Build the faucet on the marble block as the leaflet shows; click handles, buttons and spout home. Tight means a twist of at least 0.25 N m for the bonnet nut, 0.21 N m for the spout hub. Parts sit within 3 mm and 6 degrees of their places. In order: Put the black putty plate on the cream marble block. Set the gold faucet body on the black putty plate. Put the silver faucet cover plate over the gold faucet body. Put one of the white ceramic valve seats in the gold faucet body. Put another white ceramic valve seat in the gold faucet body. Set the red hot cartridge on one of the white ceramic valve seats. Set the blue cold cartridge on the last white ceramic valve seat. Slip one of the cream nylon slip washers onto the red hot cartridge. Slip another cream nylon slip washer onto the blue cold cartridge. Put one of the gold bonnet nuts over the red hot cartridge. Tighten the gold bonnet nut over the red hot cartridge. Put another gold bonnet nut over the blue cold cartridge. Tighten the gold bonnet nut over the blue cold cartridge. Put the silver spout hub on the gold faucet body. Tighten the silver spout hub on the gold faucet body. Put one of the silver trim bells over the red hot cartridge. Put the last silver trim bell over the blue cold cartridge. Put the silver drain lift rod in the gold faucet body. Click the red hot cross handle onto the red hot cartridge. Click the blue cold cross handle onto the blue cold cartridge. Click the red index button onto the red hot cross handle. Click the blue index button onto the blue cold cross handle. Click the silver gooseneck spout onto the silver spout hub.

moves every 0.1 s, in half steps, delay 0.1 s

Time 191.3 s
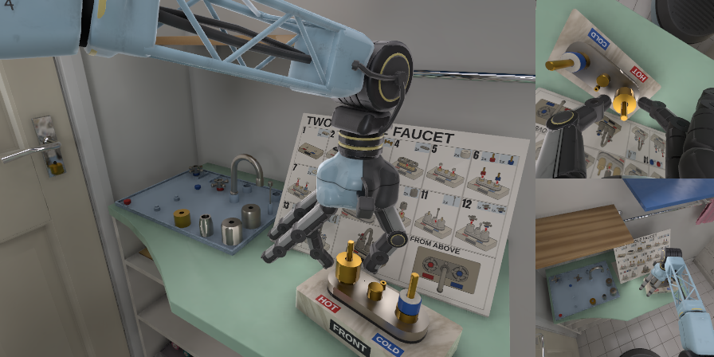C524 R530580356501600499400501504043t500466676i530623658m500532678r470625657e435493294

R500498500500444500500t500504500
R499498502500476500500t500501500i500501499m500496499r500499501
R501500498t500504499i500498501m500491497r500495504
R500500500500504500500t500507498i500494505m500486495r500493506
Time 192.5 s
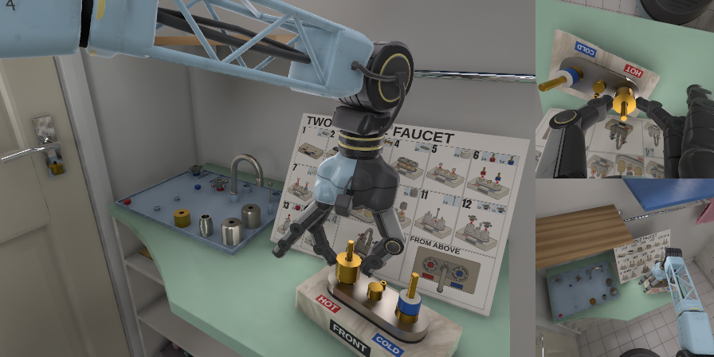C524 R530580356500600499420501560034t500470675i530606671m500527678r470605671e434494297

R500500500500586500500r500496502
R500500500500586500500i500498501m500487496r500498501
R500500500500584500500i500498501r500498501
R500500500500584500500
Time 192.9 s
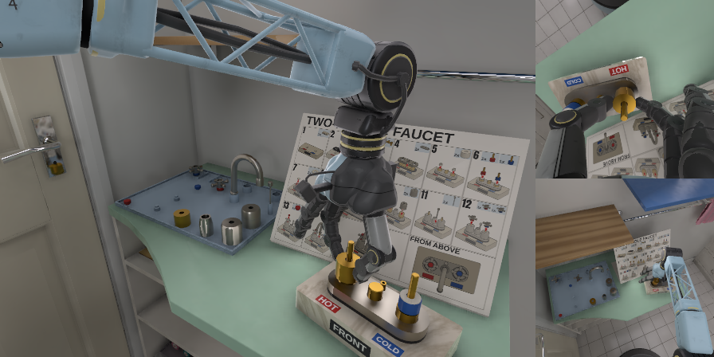C524 R530580356499600499473501596034t500470675i530603673m500527678r470601674e433494299

R500500500500586500500i500498501m500488496
R498498499500586500500
R498498499500584500500
R500500500500584500500i500498501r500499500
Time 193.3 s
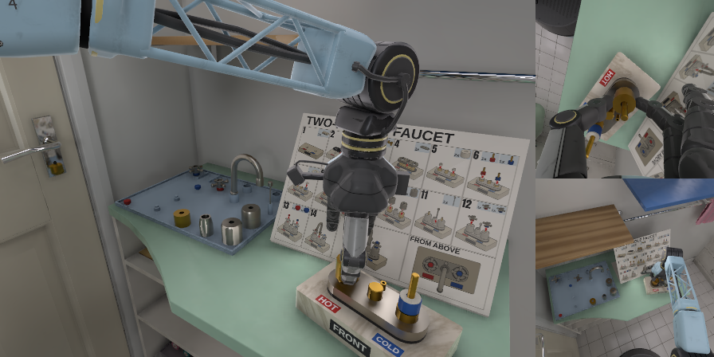C524 R530580356499600500537501593034t500470675i530601674m500527678r470599675e431494301

R500500500500586500500
R500498500500586500500
R498498499500586500500i500498500r500497501
R500500500500584500500
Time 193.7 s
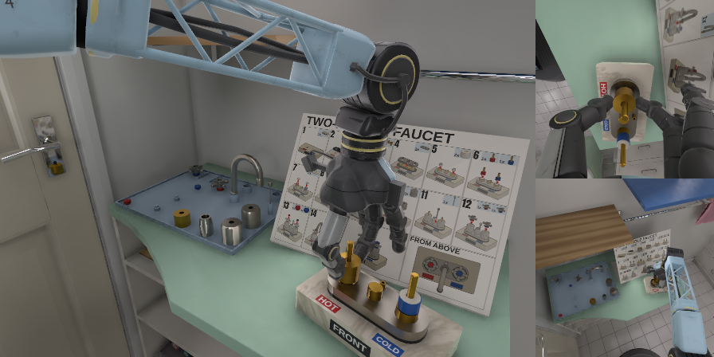C524 R531580356499600501586501551034t500470675i530599675m500527678r470598675e430494303

R500498500500584500500i500498501r500497501
R499498502500586500500i500497501
R497498501500578500500t500506499i500498501m500491498
R499498502500546500500t500502500i500500499m500497500r500501500
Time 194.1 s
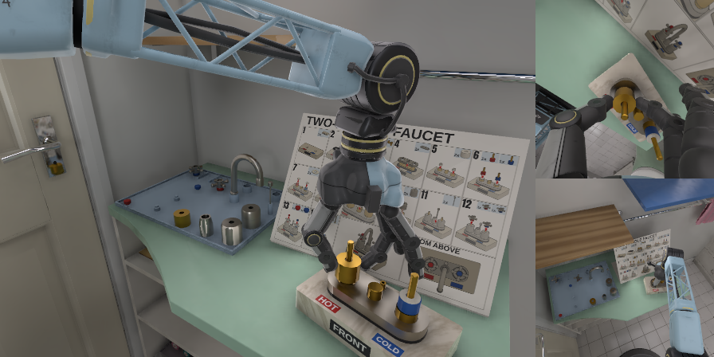C524 R530580356499600501599501490034t500470675i530596676m500527678r470594676e428494305

Rt500499500i500502499m500500499
Rm500500499
Rt500499500m500500499
Rt500499500m500501500
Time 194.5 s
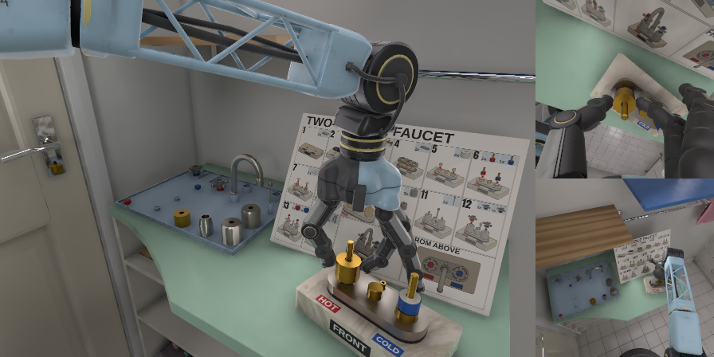C524 R530580356499600501597501477037t500468676i530597675m500529678r470596676e428494306

Rt500496499m500503500
Rt500495499m500504500
Rt500497500i500505498r500505497
Ri500515492r500516491
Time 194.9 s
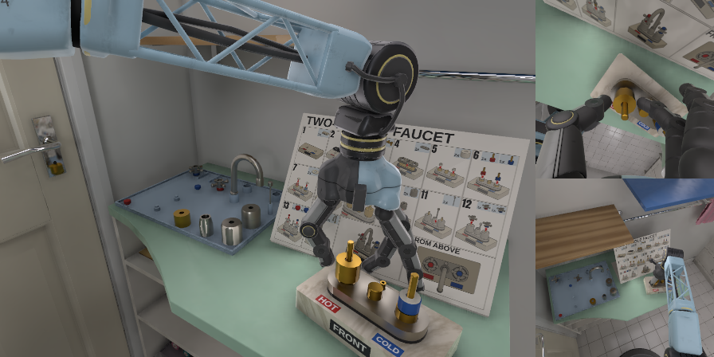C524 R530580356499600501597501477045t500464675i530599674m500532678r470597676e428494306

Ri500519488m500501500r500517490
R498502499i500516489r500516490
Ri500513490r500514489
Rr500511491
